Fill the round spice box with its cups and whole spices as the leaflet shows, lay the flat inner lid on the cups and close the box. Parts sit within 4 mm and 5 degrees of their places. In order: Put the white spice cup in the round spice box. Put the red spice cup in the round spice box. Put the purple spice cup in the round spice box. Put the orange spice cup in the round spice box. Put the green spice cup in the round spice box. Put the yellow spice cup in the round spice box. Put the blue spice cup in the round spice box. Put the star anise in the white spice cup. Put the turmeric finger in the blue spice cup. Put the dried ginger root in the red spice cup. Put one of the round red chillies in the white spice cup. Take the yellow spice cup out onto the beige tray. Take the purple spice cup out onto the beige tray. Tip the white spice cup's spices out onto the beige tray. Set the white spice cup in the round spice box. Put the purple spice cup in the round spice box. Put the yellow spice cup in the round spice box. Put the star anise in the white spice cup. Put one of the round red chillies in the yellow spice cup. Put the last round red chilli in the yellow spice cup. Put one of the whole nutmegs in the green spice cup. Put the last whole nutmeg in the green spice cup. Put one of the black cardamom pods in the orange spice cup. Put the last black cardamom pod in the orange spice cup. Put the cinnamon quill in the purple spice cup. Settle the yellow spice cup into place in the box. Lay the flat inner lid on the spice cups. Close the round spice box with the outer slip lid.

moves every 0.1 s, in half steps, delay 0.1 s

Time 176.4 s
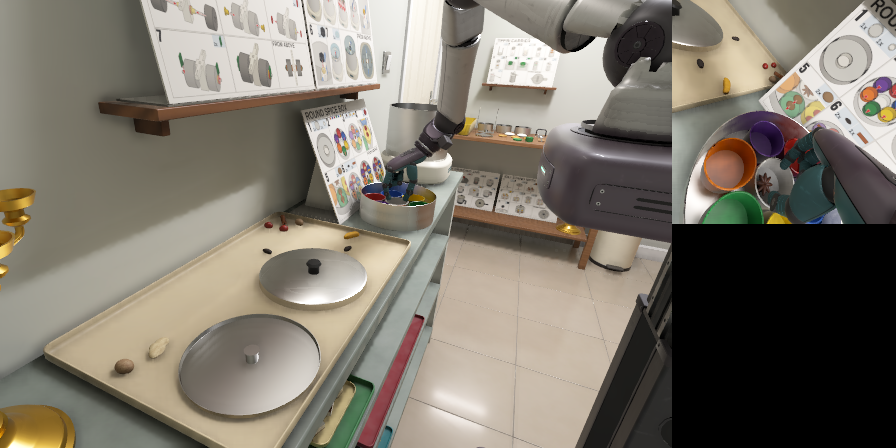C524 R546583498500600500400500504017t515525625i515571625m507544565r490541558l479541553e559462448

R498482492500504500500i500501500m500500506r500500502
R491468485500512500500m500500502r500500502l500500503
R481464473501524502500m499500502r500500502
R471472461501536502500m499500502
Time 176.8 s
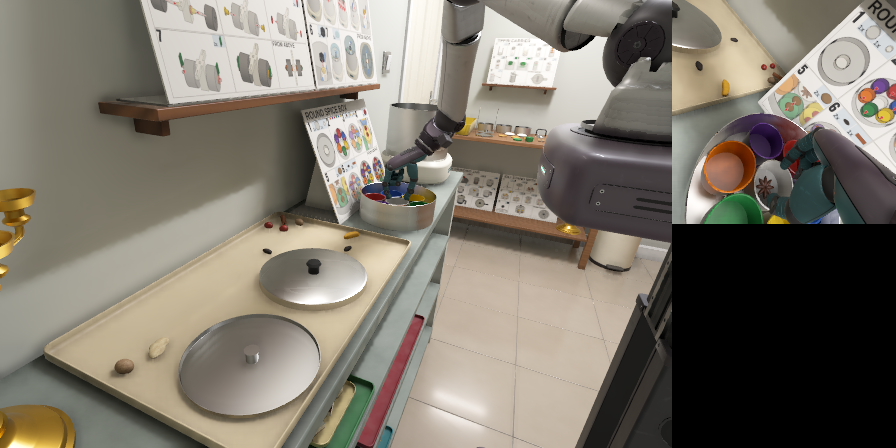C524 R546581497500600500400500507020t515523625i515571625m507544572r490541562l478539558e558460447

R465482452500544500500r500500502l500500501
R460488446500546500500m500500502r500500502
R458486442500548500500
R454484438500548500500r500500502
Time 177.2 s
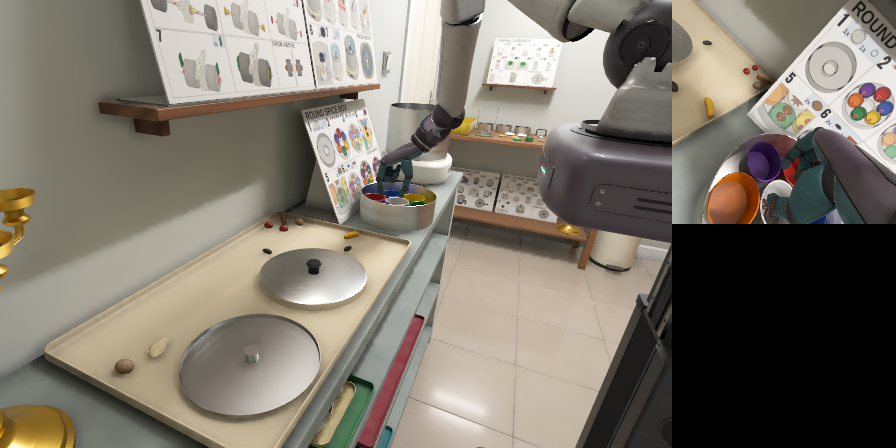C524 R540578491500600500404500528020t515523625i515571625m506544573r490541565l478539559e555452441

R449482433500548500500
R447482428500548500500
R444486422499548498500
R442494419499548498500
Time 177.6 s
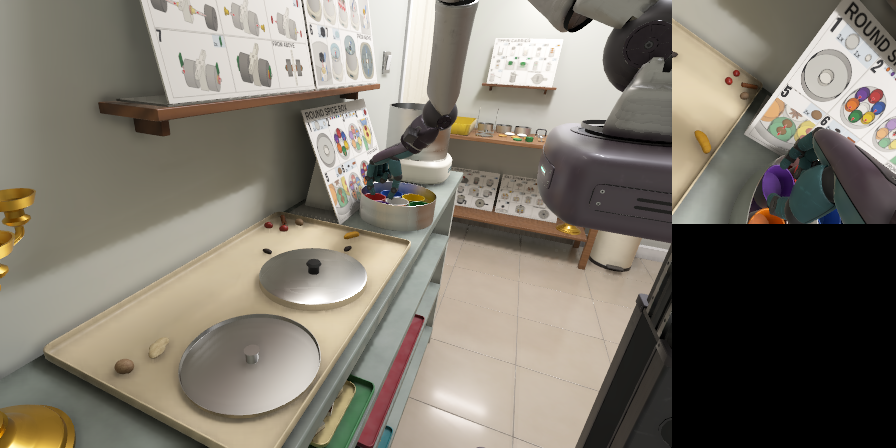C524 R532575481499600500415499553020t515523625i515571625m506544574r490541566l478539559e550444432

R439508416499548498500
R440520418500546500500
R446526426502540499500
R457526441502534499500
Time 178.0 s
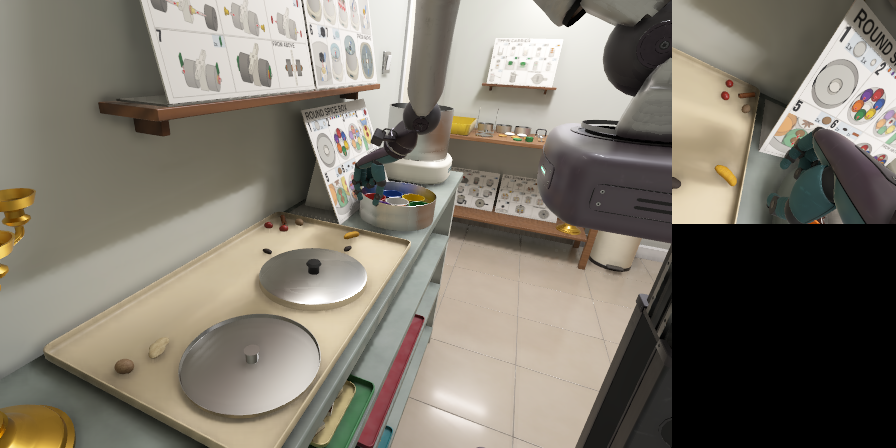C524 R522576467500600500433500574020t515523625i515571625m506544574r490541566l478539559e538443416

R473518462
R489508481500512500500
hold
hold
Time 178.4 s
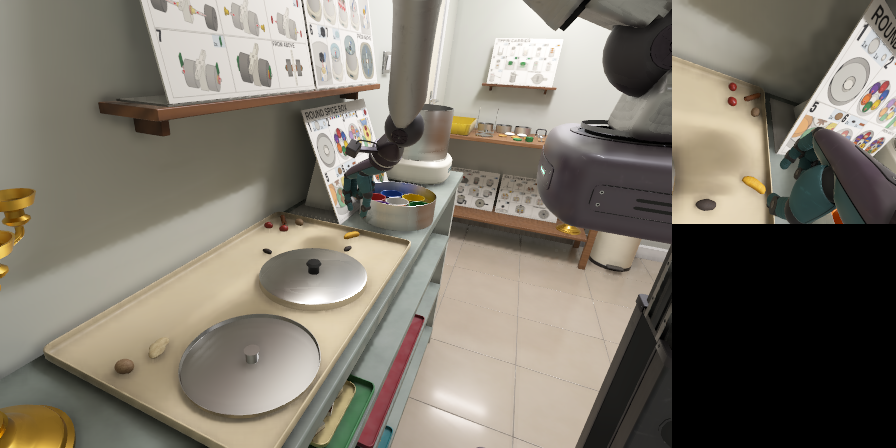C524 R516579460500600500444500583020t515523625i515571625m506544574r490541566l478539559e528447404

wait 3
R503500501
hold
hold
R497518499t500505500i500496500
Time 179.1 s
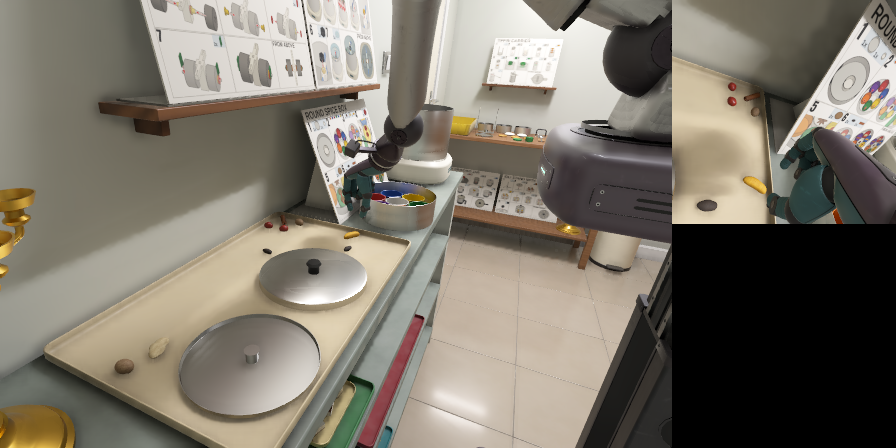C524 R516579460500600500445500583020t515523625i515571625m506544574r490541566l478539559e528447404

R493536494
R490554492
R490558492t500504499i500497500r500500499e464566494
R495552494t501511497i501490498m500500498r500500498l501500499
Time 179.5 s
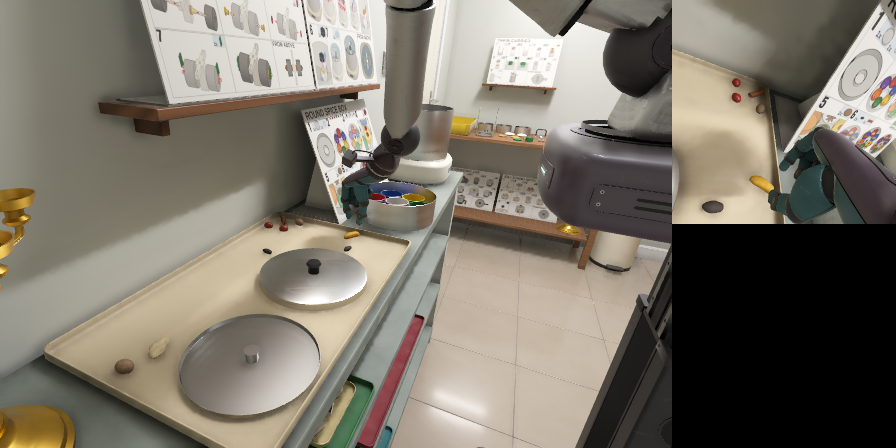C524 R514585459500600500445500583013t515527625i516568625m506544574r490541566l478539559e526451404

R499542498t500503499i500498499m501500500r500500499l501500500
R502532499t500497501i499501501m500500501r500500501
R502526499l500500501
R500516500i499502501
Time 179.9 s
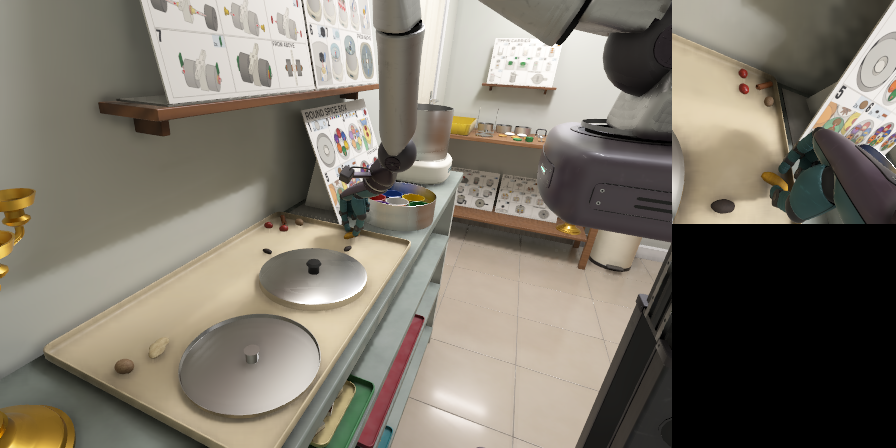C524 R514592459500600500445500583009t515530624i515566625m507544574r490541566l479539559e521459404

hold
R502504499
R502502499500498500500
hold
hold
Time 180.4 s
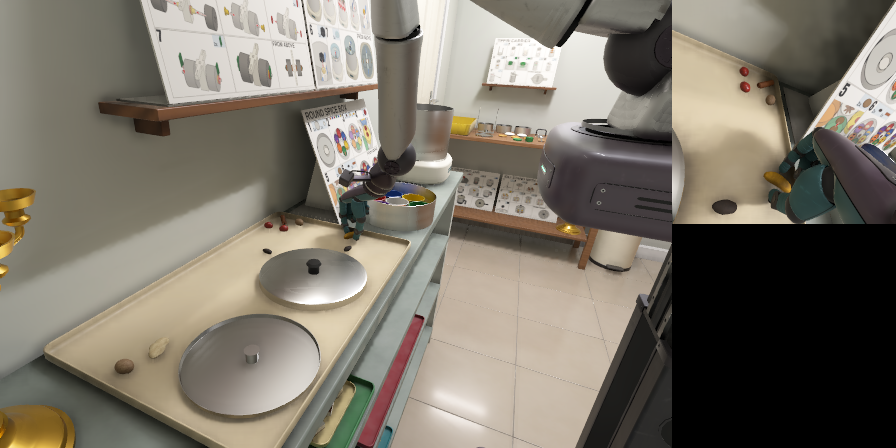C524 R514593459500600500445500583012t515528625i515566625m506544575r490541566l479539559e521461404

hold
Rt500507500i501495500
hold
hold
Rt500507499i500495500
